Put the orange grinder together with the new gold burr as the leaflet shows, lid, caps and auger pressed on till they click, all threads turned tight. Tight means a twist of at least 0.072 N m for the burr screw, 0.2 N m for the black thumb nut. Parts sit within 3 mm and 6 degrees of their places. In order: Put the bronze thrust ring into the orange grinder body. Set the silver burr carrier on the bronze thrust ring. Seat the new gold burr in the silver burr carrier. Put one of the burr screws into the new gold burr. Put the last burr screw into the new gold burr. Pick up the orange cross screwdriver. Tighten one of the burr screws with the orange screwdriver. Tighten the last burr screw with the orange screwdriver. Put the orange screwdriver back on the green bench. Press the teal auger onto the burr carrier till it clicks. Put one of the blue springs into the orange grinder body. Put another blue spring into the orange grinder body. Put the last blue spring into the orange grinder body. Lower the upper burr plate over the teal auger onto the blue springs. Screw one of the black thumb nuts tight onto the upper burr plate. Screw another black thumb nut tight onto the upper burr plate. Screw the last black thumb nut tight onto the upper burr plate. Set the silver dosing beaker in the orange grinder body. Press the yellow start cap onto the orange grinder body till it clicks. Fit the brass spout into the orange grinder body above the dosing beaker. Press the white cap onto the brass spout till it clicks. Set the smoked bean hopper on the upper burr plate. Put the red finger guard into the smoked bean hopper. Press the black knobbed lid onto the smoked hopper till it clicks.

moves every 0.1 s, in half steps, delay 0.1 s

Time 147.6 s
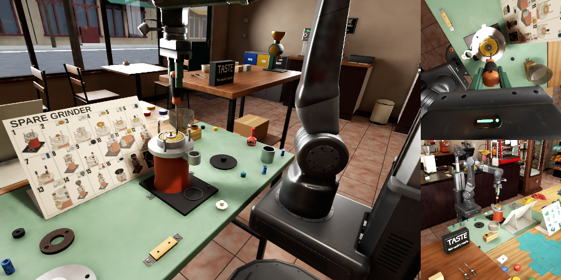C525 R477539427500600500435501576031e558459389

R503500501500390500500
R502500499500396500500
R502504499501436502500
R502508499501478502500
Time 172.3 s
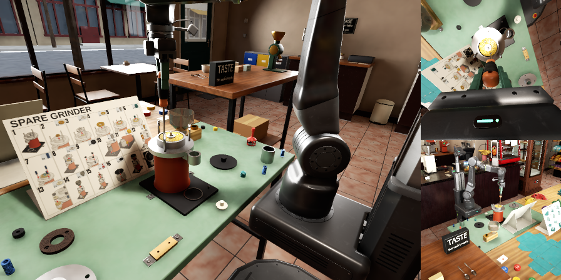C525 R469538417500600500552500415031e555460388

R501500502500388500500
R501498502500390500500
R501498502500390500500
R501498502500388500500
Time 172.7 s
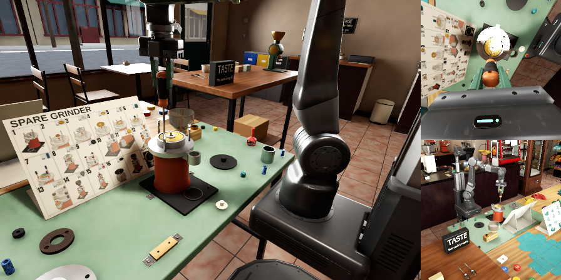C525 R469538417500600500599500483031e554460388

R500498500500388500500
R500500500500388500500
R500500500500388500500
R500498500500390500500
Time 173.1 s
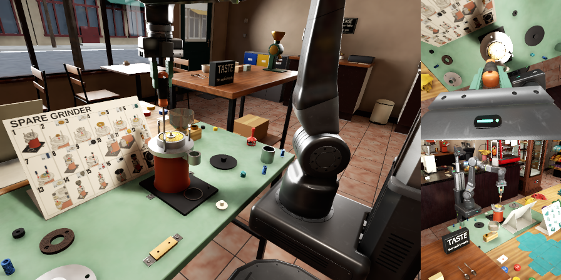C525 R468538418500600500577500564031e554460388

R500498500500390500500
R502498499502388499500
R502498499500388500500
R501498497500388500500
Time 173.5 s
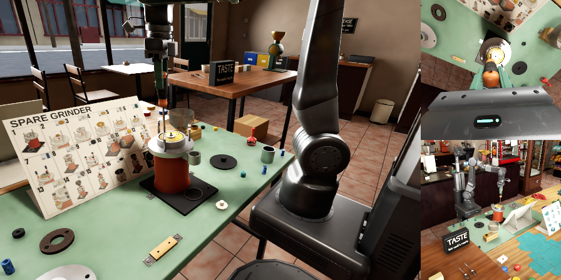C525 R468538417500600500503500600031e554460388

R501498497500388500500
R501498497500388500500
R502498499500388500500
R502500499500388500500
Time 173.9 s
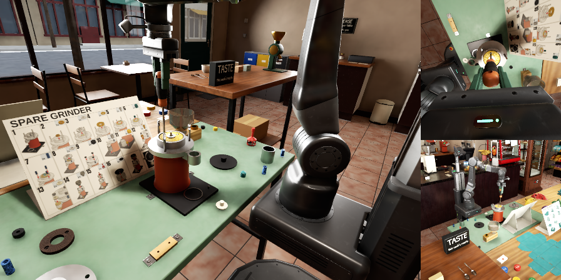C525 R468538417500600500427500568031e554460388

R504500499501388502500
R504500499501396502500
R504502499500436500500
R502508499
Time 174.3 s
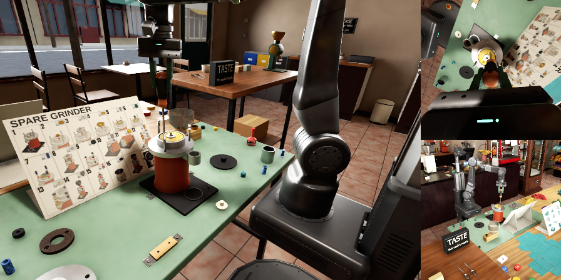C525 R468538417500600500400500496031e554460387

R502510499
R503508501500508500500
R501504502500546500500
R501502502500590500500
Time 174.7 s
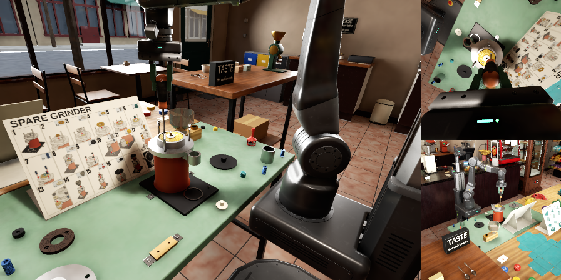C525 R468540417500600500400500500031e554460388

R501502502500610500500
R501502502500614500500
R501502502500616500500
R501502504500616500500
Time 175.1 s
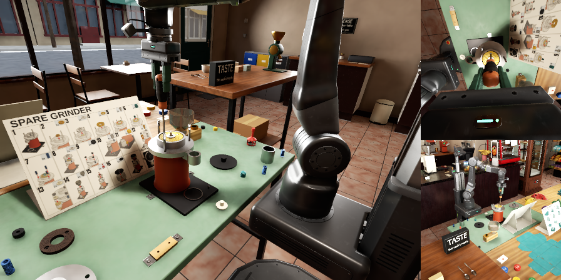C525 R468540417500600500431500573031e553460388

R503502503500614500500
R503502503500614500500
R503502501500614500500
R503502501500616500500
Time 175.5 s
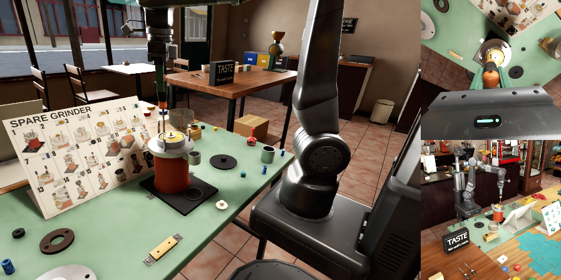C525 R468540417500600500510500599031e553460388

R504502500500616500500
R504502500500614500500
R504502500500614500500
R504502500499614498500
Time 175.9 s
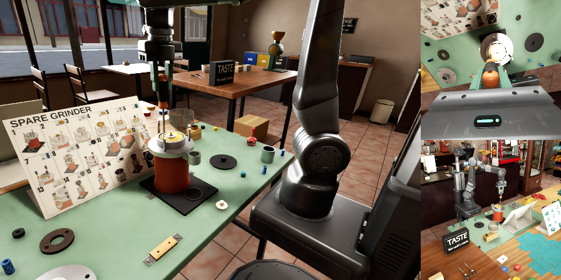C525 R468540417500600501582500557031e554460388

R504502500497614499500
R504504500498616501500
R504502499500616500500
R504502499500614500500
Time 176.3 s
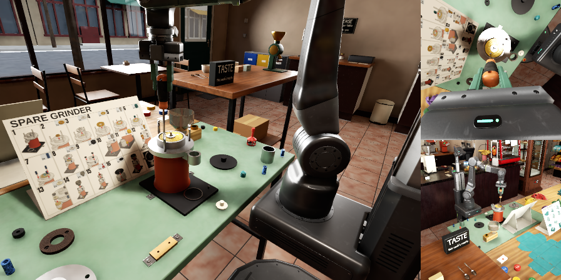C525 R469540418500600500597500474031e554460388

R504504499500614500500
R504502499498616501500
R501502497498616501500
R501502497499606498500
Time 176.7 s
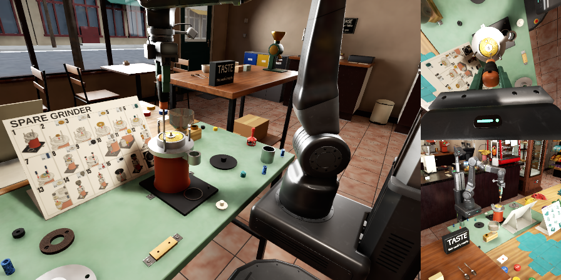C525 R469540417500600500543500410031e554460388

R501502497499566498500
R502502499498524501500
hold
hold
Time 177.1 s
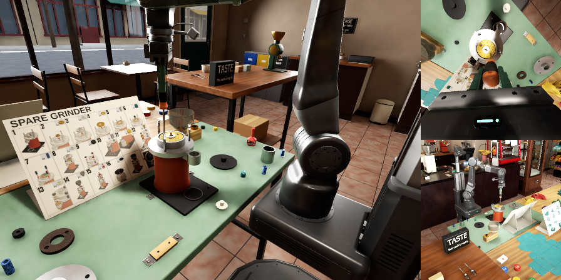C525 R469540417500600500504500400031e554460388

R502494499500496500500
R502488499500482500500
R502488499500446500500
R501492502500408500500
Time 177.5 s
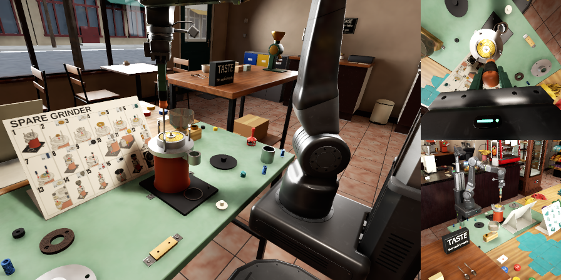C525 R469539417500600500516500401031e554460388

R501496502500392500500
R503498503500390500500
R503500503500388500500
R501498502499388498500
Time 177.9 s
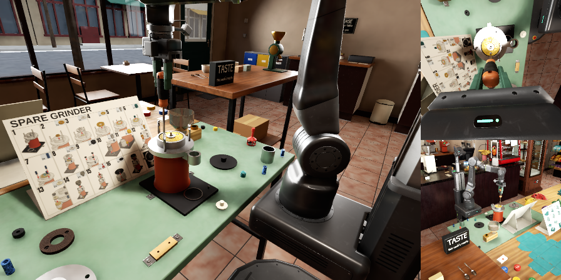C525 R469538417500600500583500444031e555460388

R500498500499390498500
R500500500500388500500
R501500502500388500500
R501498502500388500500
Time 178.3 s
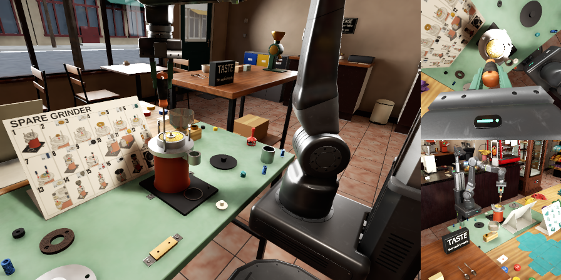C525 R469538417500600500597500526031e554460388

R500498500500388500500
R500498500500390500500
R500498500500390500500
R500498500500388500500
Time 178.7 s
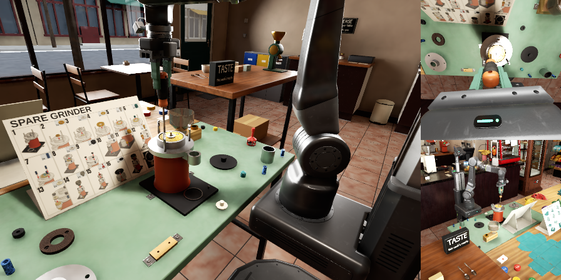C525 R468538418500600500545500590031e554460388

R501498497500388500500
R501498497500388500500
R501498497500388500500
R502498499500388500500
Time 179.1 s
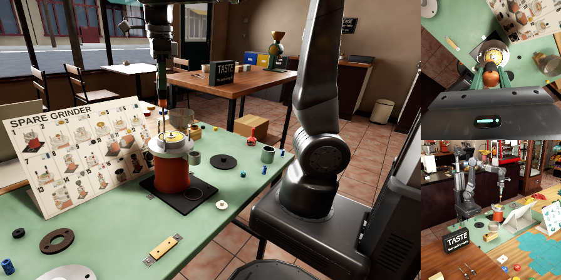C525 R468538417500600500461500592031e554460388

R502500499500388500500
R504500499500390500500
R504498499500390500500
R504498499500396500500
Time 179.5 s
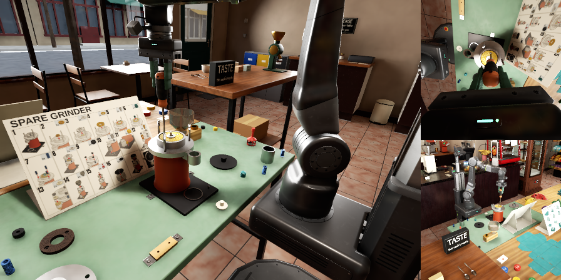C525 R468538417500600500405500532031e554460388

R502504499500434500500
R502508499
R502510499
R502508499500508500500
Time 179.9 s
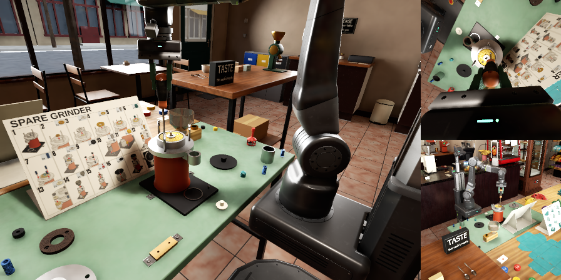C525 R468540417500600500400500493031e554460388

R501504502501548502500
R501504502501590502500
R501504502500610500500
R501504502500614500500
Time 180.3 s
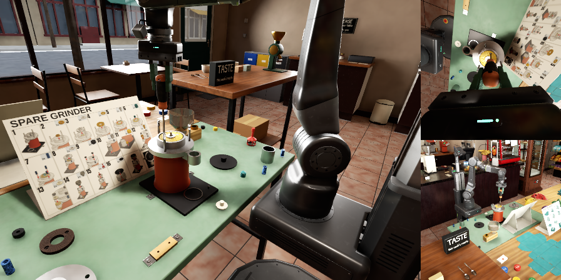C525 R468540417500600500407500537031e553460388

R501504504500614500500
R501504504500614500500
R503504503500616500500
R503504501500616500500
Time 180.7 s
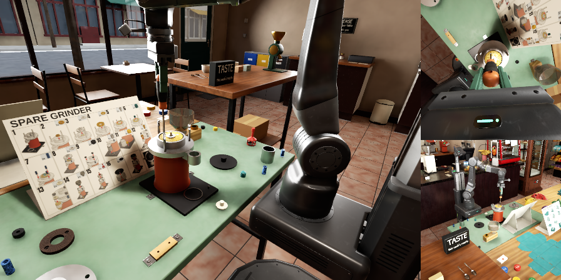C525 R468540417500600500468500595031e553460388

R503504501500614500500
R503504501499614498500
R503504503499616498500
R505504502500616500500
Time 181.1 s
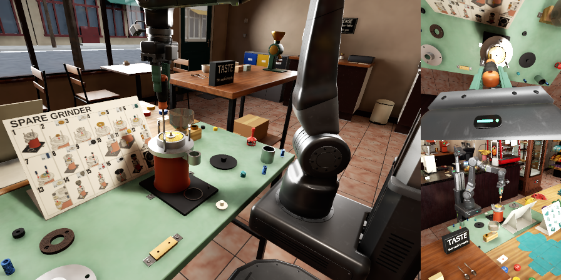C525 R468540417500600500551500586031e553460388

R504504500500614500500
R504504500500614500500
R504504499499614498500
R504504499500614500500
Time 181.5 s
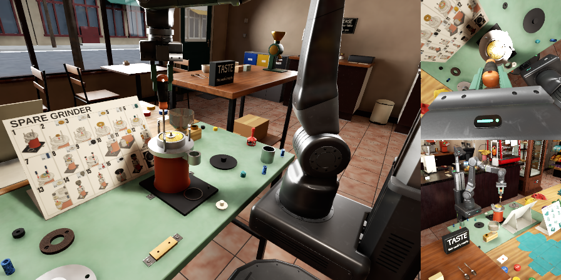C525 R468540418500600500599500517031e553460388

R504504499500616500500
R504504499498616501500
R504504499498614501500
R502504499498614501500
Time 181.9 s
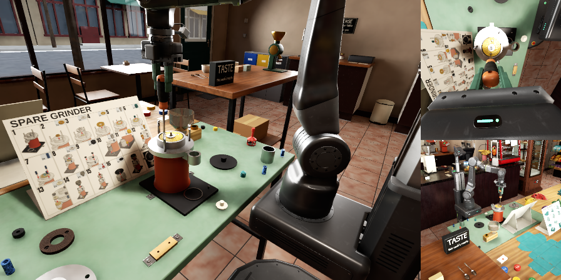C525 R469540417500600500577500436031e554460388

R501504497497616499500
R501504497499608498500
R501504497500566500500
R502504499500524500500
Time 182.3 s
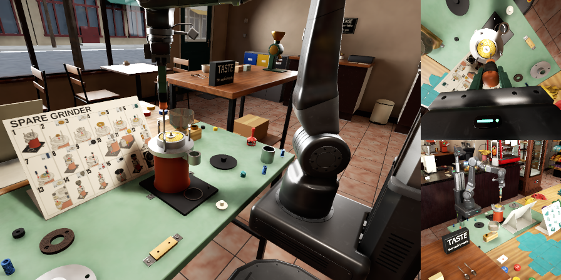C525 R469540417500600500509500400031e554460388

hold
hold
R502496499498494501500
R503488501498482501500
